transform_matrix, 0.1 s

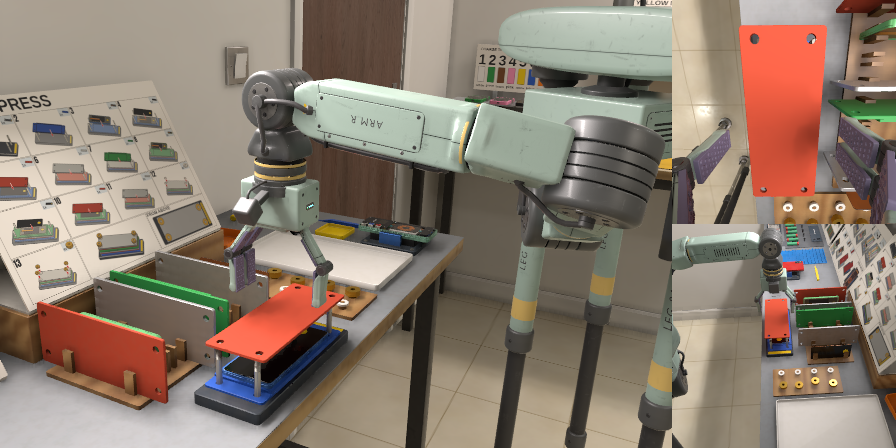R 662 -94 969, 0 0 -100, 49 -87 0, 102. Base. Camera 1034 572 1306, -54 -78 -31, -83 56 3
matrix: 0.874 0.485 -0.003 0.662 0.485 -0.874 0.000 -0.094 -0.002 -0.001 -1.000 0.969; gripper: 0.102
base: 0.000 0.000 0.000

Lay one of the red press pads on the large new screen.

matrix: 0.875 0.484 -0.001 0.661 0.484 -0.875 -0.002 -0.094 -0.002 0.002 -1.000 0.966
